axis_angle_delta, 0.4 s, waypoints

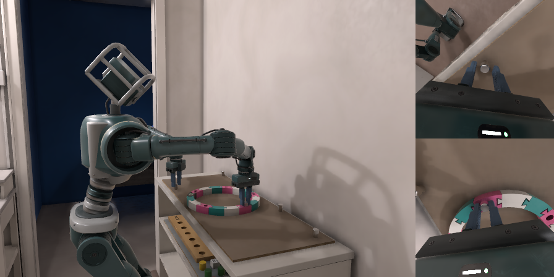R 529 -144 54, 0 0 -100, -99 -13 0, 19. L 344 272 40, 0 0 -100, 79 61 0, 36. Base. Camera -95 -1328 512, 35 92 -14, 93 -36 0

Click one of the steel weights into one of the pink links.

right position: 0.0 0.0 0.3; rotation: 0.34 0.93 0.13 0.3; gripper: 1.0
left position: 0.2 0.0 -0.1; rotation: 0.09 0.99 -0.15 0.2
base: 0.0 0.0 0.0
